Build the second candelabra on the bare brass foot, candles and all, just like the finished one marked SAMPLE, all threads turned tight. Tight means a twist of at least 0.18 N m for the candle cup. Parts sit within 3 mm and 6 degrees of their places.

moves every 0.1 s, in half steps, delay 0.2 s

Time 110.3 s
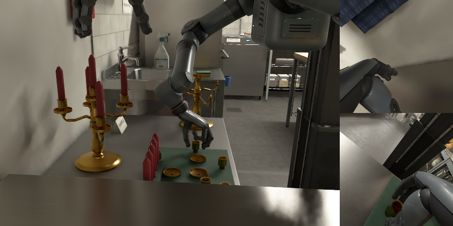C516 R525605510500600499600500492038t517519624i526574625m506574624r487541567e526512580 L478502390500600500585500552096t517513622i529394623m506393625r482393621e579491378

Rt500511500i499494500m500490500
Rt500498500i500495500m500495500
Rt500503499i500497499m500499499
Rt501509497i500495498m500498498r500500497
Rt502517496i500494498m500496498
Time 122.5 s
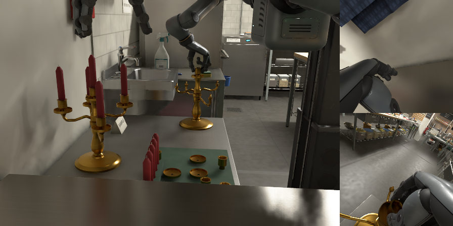C516 R531551592500598520600500501021t516528623i525565624m506565624r487541559e565465630 L478501390500600500585500552096t517513622i529394623m506393625r482393621e579491378

R498500501500598500500t502512497m500494498r500501498e533478505
R499498503500602500500t502514497i500494499m500493498
R499498503500606500500t503515496i500494498m500492497r500501499
R501500502500608500500
R501498502499606503500r500501500
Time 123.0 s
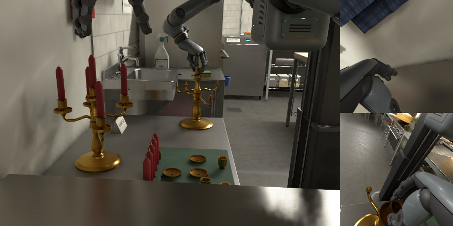C516 R531551592516598513562500421020t516528623i525565625m506565625r487542556e575460631 L478502390500600500585500552096t517513622i529394623m506393625r482393621e579491378

R502498504499604503500
R502498504501606502500
R503498501500604500500
R503498501500600500500
R503498501501594502500e572464469
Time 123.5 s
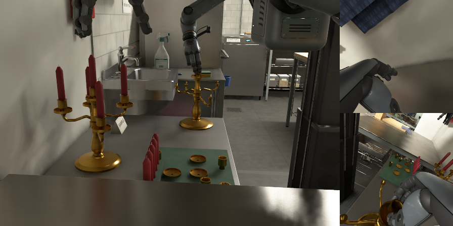C516 R531551593519598494468501405020t517528623i525565624m506565624r486543556e595450628 L478501390500600500585500552096t517513622i529394623m506393625r482393621e579491378

R503498501501578502500
R502498499499556503500
R500498500498530501500t501512497m500493498
R500498500500510500500t502513496
Rt501510498i500496499m500494498
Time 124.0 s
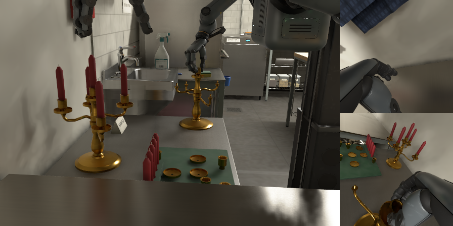C516 R531551593512598484420500441020t517528623i525565624m506565624r486543556e606443622 L478501390500600500585500552096t517513622i529394623m506393625r482393621e579491378

hold
Rt501507498i500497499m500496498
Rt500503500i500499500m500499500
R500498500500494500500t500500499i500501500m500501500
R500500500500474500500t500499500i500501500m500501500
R500500500500448500500t500499500i500502500m500502500
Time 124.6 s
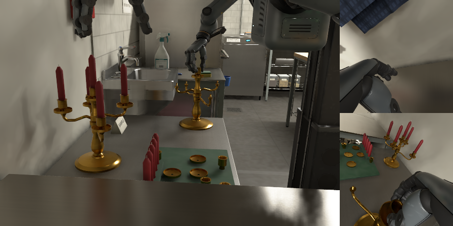C516 R531551593512598484420500441023t516527624i525566624m506566625r486543556e607443622 L478501390500600500585500552096t517513622i529394623m506393625r482393621e579491378

R499500498499424498500t500498500i500502500m500502500
R497500499499406498500t500495500i500504500m500505500r500499502
R497500497500398500500t500496500r500499505
R498500496500394500500r500499505
R498500496502394499500i500501500r500499505
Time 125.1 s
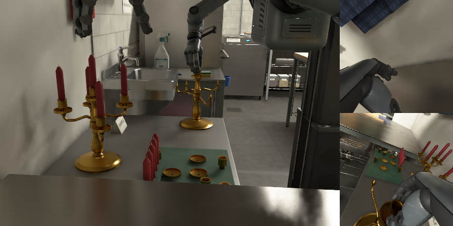C516 R531551593519598496479500402032t516522623i526571625m506572625r487542559e593451629 L478501390500600500585500552096t517513622i529394623m506393625r482393621e579491378

R500500496502392499500i500501500r500499505
R501500497501392497500r500499504
R501500497501392497500r500499503e431528499
R501502497500394500500
R503502497500394500500
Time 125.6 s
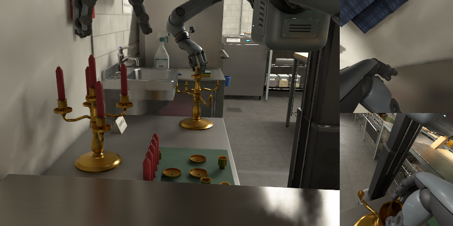C516 R531551592514598514572500430034t516522623i526572625m506573625r487540566e573461631 L478501390500600500585500552096t517513622i529394623m506393625r482393621e579491378

R504500498502396499500
R504500498503404501500e471510494
R504500498501420502500
R504500498500442500500
R502500499502468499500
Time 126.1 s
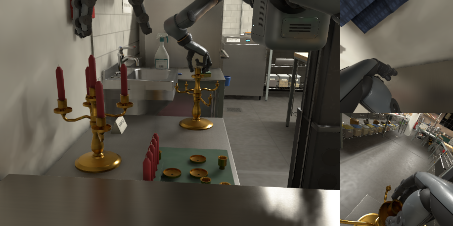C516 R531551592497598519599500513034t516522623i526572625m506573625r487540567e564464629 L478501390500600500585500552096t517513622i529394623m506393625r482393621e579491378

R500500500
hold
hold
Rt501503500i500498500m500496499
R502500499t501508500i499492500m500494499
Rt500505500i499493500
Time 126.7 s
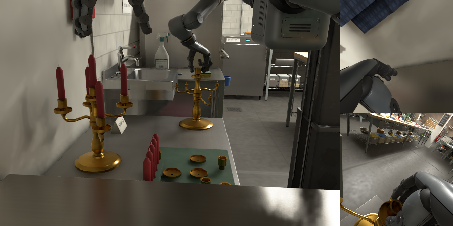C516 R531551592495598520596500527034t516522623i526572625m506573625r487540567e564465629 L478502390500600500585500552096t517513622i529394623m506393625r482393621e579491378

Rt500504500m500495500
Rt500498500i500499500m500496501
Rm500496500
Rt500506499i500497499m500499499
Rt501512498i500494499m500497498r500500497
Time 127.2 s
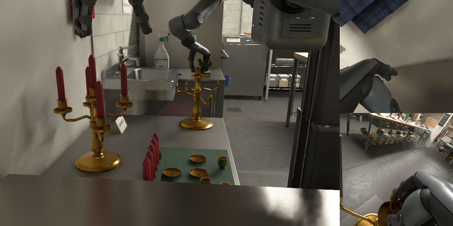C516 R531551592495598520596500527025t517524624i525566625m506565625r487540567e564465629 L478501390500600500585500552096t517513622i529394623m506393625r482393621e579491378

Rt501508498i500496499m500498498
Rt501508498i500496499m500497499r500500497
Rt501509498i500495499m500496499r500500497
Rt501510498i500494499r500500497
R501500502498504501500t501511497i499493498m500495498r500500497
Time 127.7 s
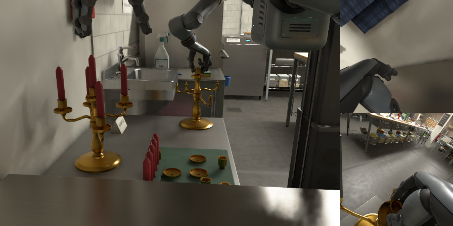C516 R531551592495598520596500527022t517527623i525565625m506565624r487540563e564465629 L478502390500600500585500552096t517513622i529394623m506393625r482393621e579491378

R500500500500526500500t501512497m500495498r500500497
R500500500500552500500
R498500501500576500500t502513497m500495498r500501498
R498500501500592500500r500501498
R499500503500600500500t502514497i499493498m500494498
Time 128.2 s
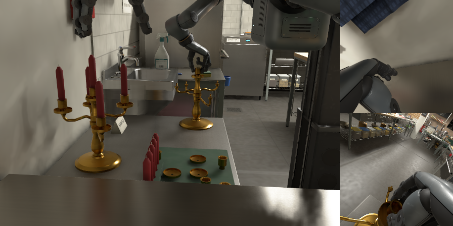C516 R531551592500598520600500500021t516527623i525564624m506565624r487540559e564465629 L478501390500600500585500552096t517513622i529394623m506393625r482393621e579491378

R499500503500606500500t503515496i499492498r500501499
R499500503500608500500m500493498
R499500503498608501500r500502499
R500500504498606501500t503515496
R502500504500608500500
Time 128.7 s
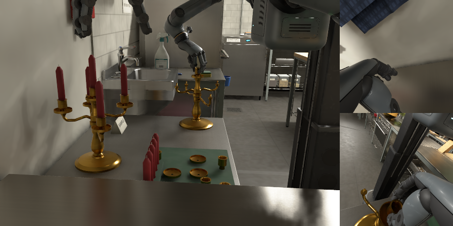C516 R531551592517598512557500418021t516527623i525564625m506565624r487542557e574460631 L478502390500600500585500552096t517513622i529394623m506393625r482393621e579491378

R502500504500608500500
R503500503501606502500e583462479
R503500503501602502500
R503500503501596502500
R503498503500578500500
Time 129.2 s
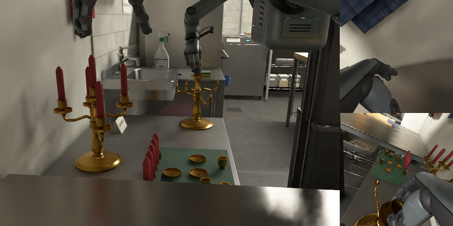C516 R531551592518598490453500412020t516527623i525564625m506564624r486543556e598449627 L478502390500600500585500552096t517513622i529394623m506393625r482393621e579491378

R503498501500556500500
R503500501501532502500
hold
hold
Rt503511497i499493498m500495498
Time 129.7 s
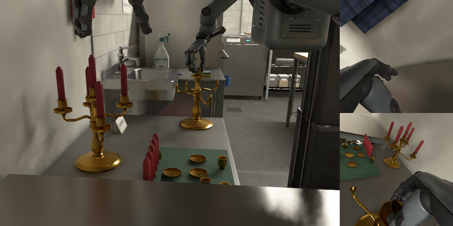C516 R531551593511598484419500442021t516527623i525565625m506565624r486543556e607443622 L478501390500600500585500552096t517513622i529394623m506393625r482393621e579491378

R500500500500494500500t501504499i500498499m500498499
R500500500500474500500t500499500i500501500m500501500
R500500500500448500500t500499500i500501500m500501500
R499500498499424498500t500498500i500502500m500502500
R499500498499408498500t500498500i500502500m500502500
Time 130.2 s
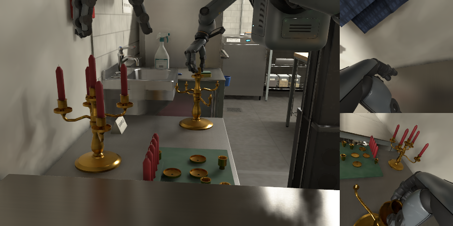C516 R531551593513598486428500431024t516526623i525566625m506566625r486543556e606444623 L478501390500600500585500552096t517513622i529394623m506393625r482393621e579491378

R497500499500398500500t500495500i501506500m500505500r500499502
R498500496500394500500t500497500m500505500r500499505
R500500496502392499500i500503500r500499505
R501500497502394499500m500501500r500499505
R501500497502392499500r500499505
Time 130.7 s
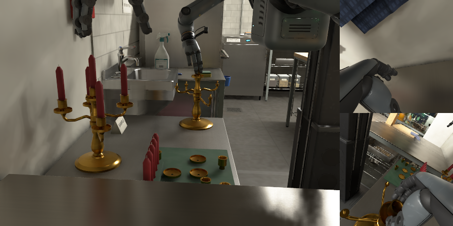C516 R531551592519598501510499400033t516522623i526572625m506572625r487542560e588454630 L478501390500600500585500552096t517513622i529394623m506393625r482393621e579491378

R501500497502392499500r500499504
R501500497502394499500r500499503e440522495
R500500496502394499500
R503500497502398499500
R504500498500404500500
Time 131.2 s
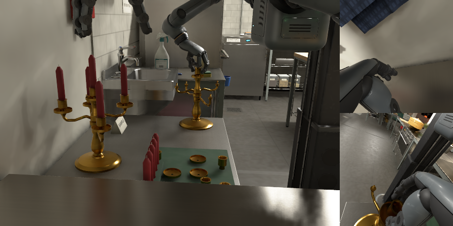C516 R531551593509598517589500455034t516522623i526572625m506572625r487540566e570462630 L478501390500600500585500552096t517513622i529394623m506393625r482393621e579491378

R504500498500420500500
R504500498501442502500e489500496
R502500499501470502500
R500500500500490500500
hold
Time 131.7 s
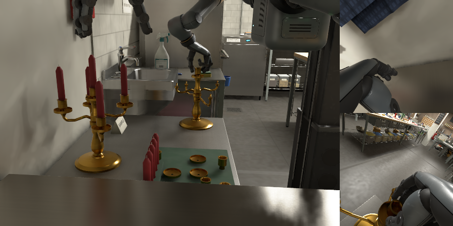C516 R531551592495598519597500526034t516522623i526572625m506572625r487540566e564465629 L478501390500600500585500552096t517513622i529394623m506393625r482393621e579491378

R500500500
Rt501502500i500497500m500497500
Rt501508500i499494500m500495500
Rt500509500m500495500
Rt500503500i499494500m500495500
Rt500497500i500495500m500495500
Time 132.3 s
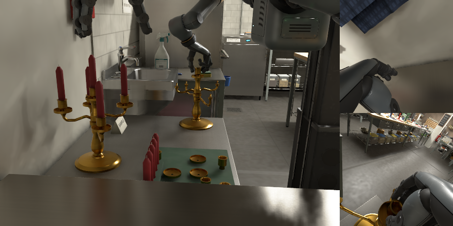C516 R531551592495598519596500527026t517526623i525568625m506569625r487540566e563465629 L478501390500600500585500552096t517513622i529394623m506393625r482393621e579491378

Rt500503499i500498499m500499499
Rt501510497i500496498m500497498r500500498
Rt501517496i500494498m500495498r500500497
R500500500t501517496i499493498m500494498
Rt501515496r500500497
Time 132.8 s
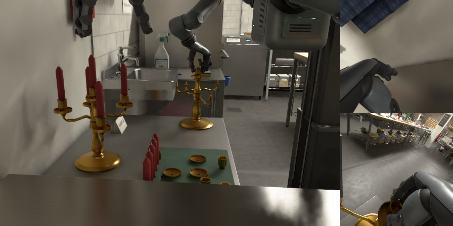C516 R531551592495598519596500527022t517527623i525565624m506566624r487540565e563465629 L478501390500600500585500552096t517513622i529394623m506393625r482393621e579491378

Rr500500497
hold
R502500499500504500500r500500497
R502500499500526500500
R500500500500552500500
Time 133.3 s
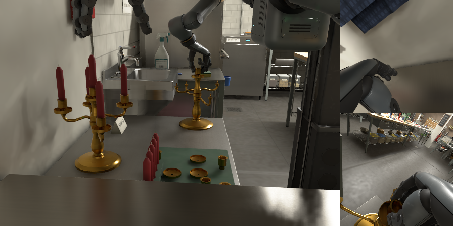C516 R531551592495598519596500527021t517528623i525565624m506566624r487540561e563465629 L478501390500600500585500552096t517513622i529394623m506393625r482393621e579491378

R501500502500576500500r500501498
R501500502500592500500
R501500502500602500500t502513497m500495498
R501500502498606501500t503515496m500494498r500501499
R501500502498606501500
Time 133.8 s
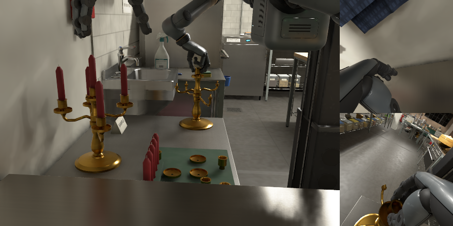C516 R531551592506598519596500474021t516528623i525565624m506566624r487541558e566463630 L478502390500600500585500552096t517513622i529394623m506393625r482393621e579491378

R501500502500606500500r500501499
R501500502500606500500
R501500502501608502500
R502500504501606502500
R503500503499606503500
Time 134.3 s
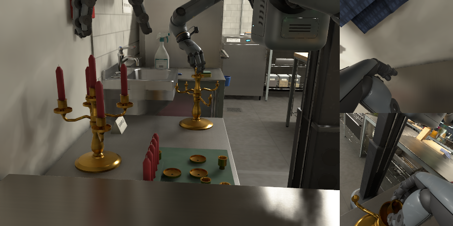C516 R531551592520598506529500404021t516528623i525565624m506565624r486542556e582457631 L478501390500600500585500552096t517513622i529394623m506393625r482393621e579491378

R503500501501604502500e580462474
R503500501500598500500
R503500501498578501500
R503498501499556503500
R500498500501530502500
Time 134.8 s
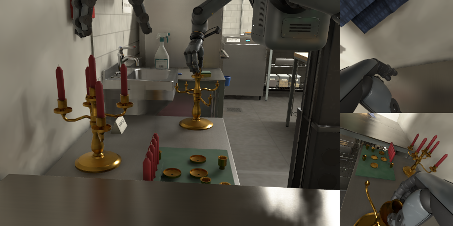C516 R531551593515598486432500427020t516528623i525565624m506566624r486543556e604445624 L478501390500600500585500552096t517513622i529394623m506393625r482393621e579491378

R500500500500510500500
Rt503509498i500495499m500496498
hold
Rt502507499i500496499m500497499
Rt500503500i500498500m500499500
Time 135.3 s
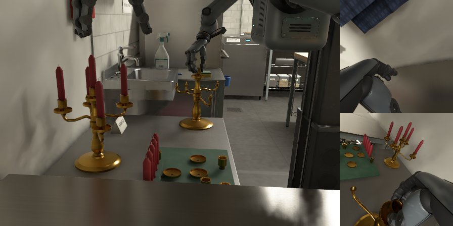C516 R531551593511598483419499441021t516528623i525566625m506566624r486543556e607443622 L478501390500600500585500552096t517513622i529394623m506393625r482393621e579491378

R500500500500494500500t499500500i500500499m500501500
R500500500500474500500t500499500i500501500m500501500
R499500498500450500500t500499500i500502500m500502500
R497500499500424500500t500498499i500502500m500502500
R497500499502406499500t500496499i500504500m500504500
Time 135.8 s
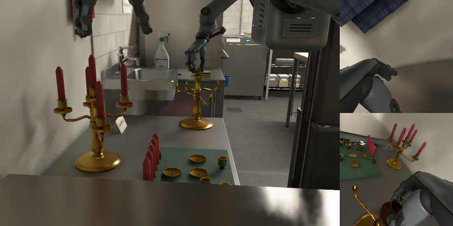C516 R531551593513598485428499431025t516526624i525567625m506568624r486543556e604446624 L478501390500600500585500552096t517513622i529394623m506393625r482393621e579491378

R497500499502398499500
R497500497499394498500t500498500i500503500r500499504
R498500496499392498500t500499501r500498506
R501500497502394499500r500498507
R501500497502392499500r500499505
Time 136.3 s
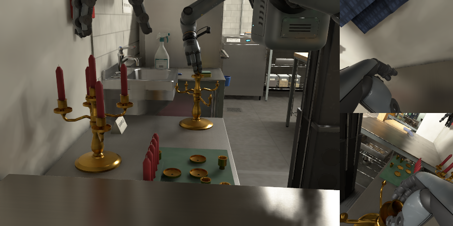C516 R531551592519598499500499400032t516523623i526571625m506572625r487542557e588454630 L478501390500600500585500552096t517513622i529394623m506393625r482393621e579491378

R501500497500392500500t501499500r500500504
R501500497500392500500e439520493
R501500497502394499500r500500502
R502498499502396499500
R504500498502402499500
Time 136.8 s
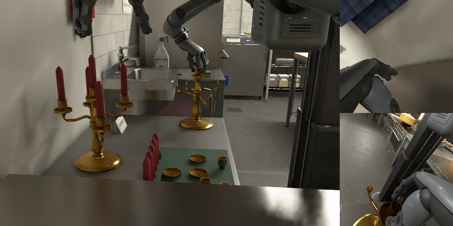C516 R531552592509598517589499455034t517521623i526572625m506572625r487540566e567462630 L478502390500600500585500552096t517513622i529394623m506393625r482393621e579491378

R504500498501420502500
R504500498501442502500
R502500499500468500500
R500500500500490500500
hold
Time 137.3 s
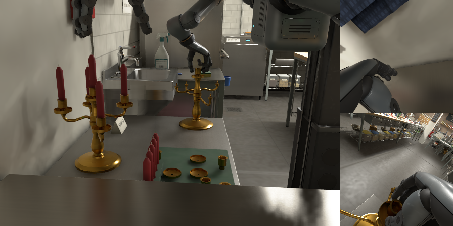C516 R531551592495598519597500526034t517521623i526572625m506572625r487540567e564465629 L478501390500600500585500552096t517513622i529394623m506393625r482393621e579491378

hold
Rt500503500i500497500m500497500
Rt500508500i500495500m500495500
R501500502t500510500m500495500
Rt500504500i500495500m500495500
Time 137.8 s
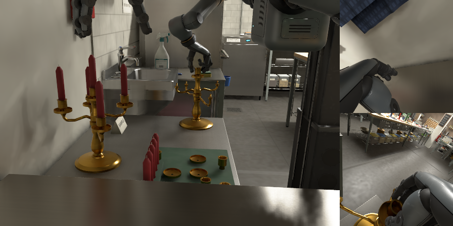C516 R531551592495598519596500527031t517523623i526570625m506570625r487540567e564465629 L478501390500600500585500552096t517513622i529394623m506393625r482393621e579491378

Rt500498500i500495500m500495500
Rt500503499i500499499m500499499
Rt501510498i500498499m500497499r500500498
R500500500t501517496i500496499m500495498r500500497
Rt502518496i500494499m500494498r500500497
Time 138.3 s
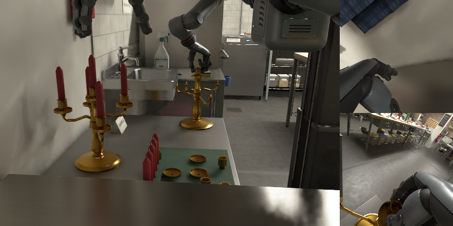C516 R531551592495598519596500527024t517525624i525566624m506566624r487540567e564465629 L478501390500600500585500552096t517513622i529394623m506393625r482393621e579491378

Rt502517495m500493497r500500497
Ri499493498r500500497
Rm500492497r500500497
R502500499500504500500r500500497
R502500499500526500500
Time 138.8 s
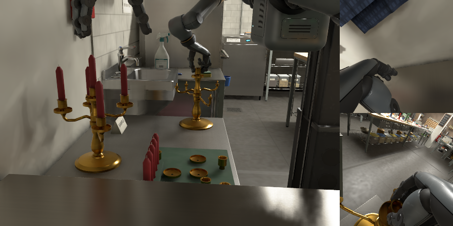C516 R531552592495598519596500527021t517528623i525565624m506566624r487540562e564465629 L478502390500600500585500552096t517513622i529394623m506393625r482393621e579491378

R502500499500552500500r500501497
R500500500500576500500t501515496i500495499m500493498
R500500500500594500500t501513497i500496499m500494498
R500498500500602500500t501514497i500495499r500501499
R500500500498604501500t501516495i500494498m500493497
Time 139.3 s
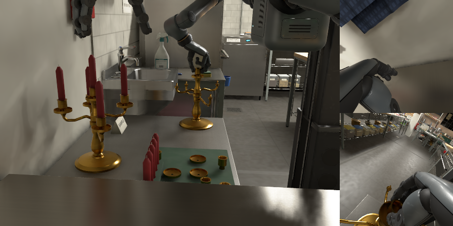C516 R531552592504598520598500483021t517528623i525565624m506566624r487541558e567464630 L478502390500600500585500552096t517513622i529394623m506393625r482393621e579491378

R501500502499606503500r500501499
R501500502501606502500
R500498500500606500500t502516496
R500498500498604501500
R501500502499604503500
